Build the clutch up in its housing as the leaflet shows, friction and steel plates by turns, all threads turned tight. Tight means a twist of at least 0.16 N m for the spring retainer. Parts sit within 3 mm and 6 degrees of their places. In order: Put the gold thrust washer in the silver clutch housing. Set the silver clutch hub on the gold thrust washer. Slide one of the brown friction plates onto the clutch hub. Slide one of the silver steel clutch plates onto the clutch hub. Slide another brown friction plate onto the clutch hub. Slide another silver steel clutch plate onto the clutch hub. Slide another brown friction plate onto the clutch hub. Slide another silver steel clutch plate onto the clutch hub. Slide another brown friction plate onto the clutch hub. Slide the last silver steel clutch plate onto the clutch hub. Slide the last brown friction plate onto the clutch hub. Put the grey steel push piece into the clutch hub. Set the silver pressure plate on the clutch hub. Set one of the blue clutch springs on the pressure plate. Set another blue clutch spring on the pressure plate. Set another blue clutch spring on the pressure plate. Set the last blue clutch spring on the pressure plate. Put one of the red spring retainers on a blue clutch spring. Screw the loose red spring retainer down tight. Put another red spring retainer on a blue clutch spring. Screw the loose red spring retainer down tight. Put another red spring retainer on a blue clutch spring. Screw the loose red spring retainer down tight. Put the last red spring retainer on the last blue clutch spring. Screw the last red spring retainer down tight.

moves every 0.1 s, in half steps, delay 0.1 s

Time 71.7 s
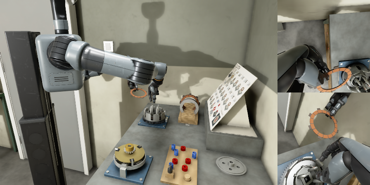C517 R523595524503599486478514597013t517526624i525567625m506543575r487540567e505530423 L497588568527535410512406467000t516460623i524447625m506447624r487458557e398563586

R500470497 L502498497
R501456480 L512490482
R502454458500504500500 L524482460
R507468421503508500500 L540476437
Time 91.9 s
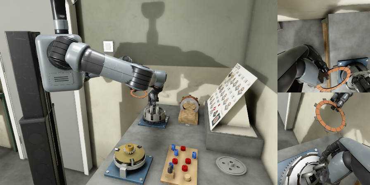C517 R523606524503599486478514597013t517526624i525567625m506543575r487540567e503536425 L497589568528532409510405470000t516459623i524445624m506446624r486457556e398565584

R502508501
R502500504
R500482503
R498466499
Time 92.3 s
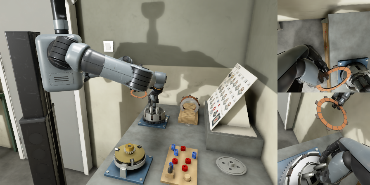C517 R524608524503599486478514597013t517526624i525567625m506543575r487540567e502537426 L497589568528532409510405470000t516459623i524445624m506446624r486457556e398565584

R498456496
R500452497
R500458497
R498468499e505480494 Lt506472485
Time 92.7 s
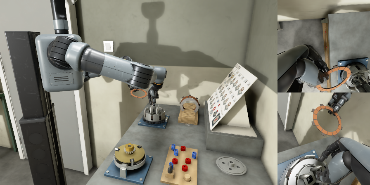C517 R523599524503599486478514597013t517526624i525567625m506543575r487540567e503533424 L497589568528532409510405470000t516459623i524445624m506446624r486457556e398565584

R500484500
R500494500
hold
hold
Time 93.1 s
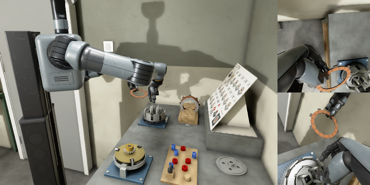C517 R523595524503599486478514597013t517526624i525567625m506543575r487540567e504531423 L497589568528532409510405470000t517459623i524445624m506446624r486457556e398565584

R500486500
R500470497 L500496497
R499456482 L511484483
R502454458501504498500 L524470463
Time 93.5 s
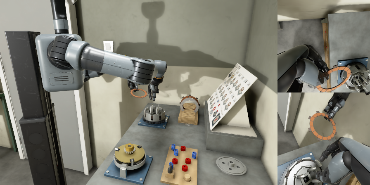C517 R523591523503599486478514597013t517526624i525567625m506543575r487540567e504530423 L497589567528532409510405470000t517459623i524445624m506446624r486457556e398565584

R507468421503506500500 L540458437
R509486387504510501500e479484391 L553456417
R508494371504512501500e467482381 L563474402
R508496371503510502500e457476387 L565498399
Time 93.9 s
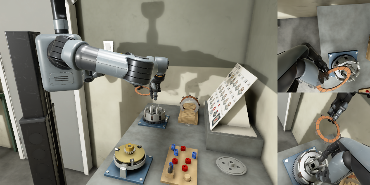C517 R525585505504599489484512598013t517526624i525567625m506543575r487540567e502526406 L507580553528532409510405470000t517459623i524445624m506446624r486457556e407566584

R508500371503510502500 L562522406
R508500374503512502500 L554540420
R507506373503512502500 L539542442
R506510374503510500500 L524532463
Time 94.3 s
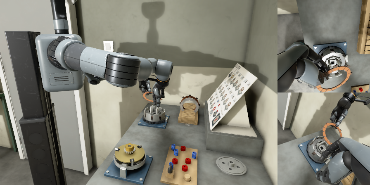C517 R526584477502600492493508599013t517526624i525567625m506543575r487540567e491520382 L520586533527531409510405470000t517459623i524445624m506446624r486457556e420569579

R507514373503510500500 L512518482
R508518374503510502500
R509524377503512502500
R509530377502512501500e442458467 L499500502
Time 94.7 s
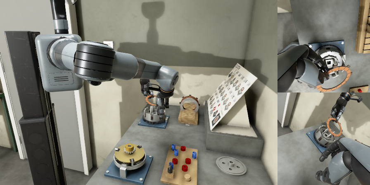C517 R528589446501600495502505600013t517526624i525567625m506543575r487540567e472510364 L522589530528531409510405470000t517459623i524445624m506446624r486457556e423570576

R508536378502510501500e455462477 Le500500500
R509538379504510501500
R508540378504510501500
R506542380503510500500
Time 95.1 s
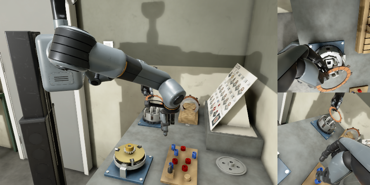C517 R529596423500600498509502600013t517526624i525567625m506543575r487540567e464505361 L522589530528531409510405470000t517459623i524445624m506446624r486457556e423570576

R509538387502510501500 Lt505472486i499518492
R507534398502510501500
R504526424
R503518448500504500500
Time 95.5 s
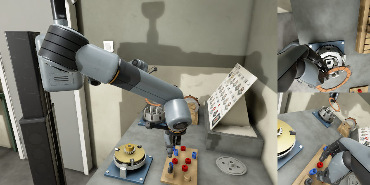C517 R531604398500600500516500599013t517526624i525567625m506543575r487540567e460505359 L522589530528531409510405470000t517459623i524445624m506446624r486457556e423570576

R502508476
R501502493
R500500500
hold
L500502500501500498500
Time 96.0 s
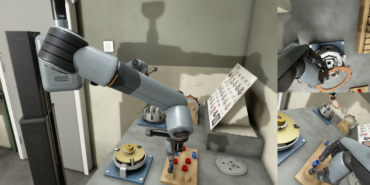C517 R531605395500600500517500599013t517526624i525567625m506543575r487540567e460505359 L522589530528531409510405470000t517459623i524445624m506446624r486457556e423570576

L500512497508502496500
L501526496514504496500
L502540497511502496500
L501548498507500498500
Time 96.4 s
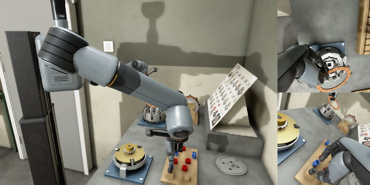C517 R531605395500600500517500599013t517526624i525567625m506543575r487540567e460505359 L522593529527536411507407464000t517459623i524445624m506446624r486457556e422570576

L500542500
L499530502t503479491i499513495m500510495
L498518499t501493497i500505498m500504498
L500508500t500501500i500499500m500499500
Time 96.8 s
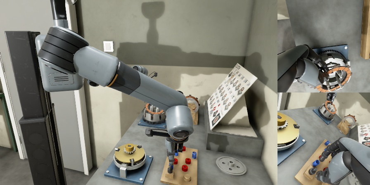C517 R531605395500600500517500599013t517526624i525567625m506543575r487540567e460505359 L522601529527538412506408462000t517459623i524445624m506446624r486457556e421571575

Lt500501500
Lt500501500i500498500m500498500
Lt500501500i500498500m500498500
Lt500504500i500495500m500495500r500501502
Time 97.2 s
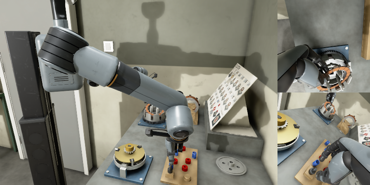C517 R531605395500600500517500599013t517526624i525567625m506543575r487540567e460505359 L522602529527538412506408462002t517462623i524443625m506444624r486457556e421571575

Lt500505500r500501505
Lr500501505
Lr500501505
Lr500501505
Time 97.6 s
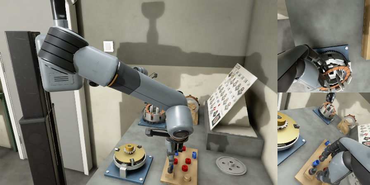C517 R531605395500600500517500599013t517526624i525567625m506543575r487540567e460505359 L522602529527538412506408462011t517467623i525439625m506439624r487458561e421571575

L498500503r500501504
L493492518r500501503
L492484532501500498500
L503476538512500492500r500500501
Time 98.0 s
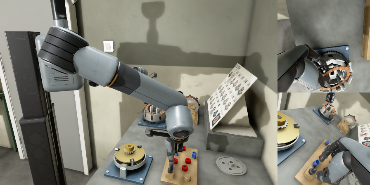C517 R531605395500600500517500599013t517526624i525567625m506543575r487540567e460505359 L522601531527538412506408462012t517467623i525439625m506439624r487460566e420571576

L523468536525500484500
L553464517543500475500
L578468498556500468500
L591472488563500463500
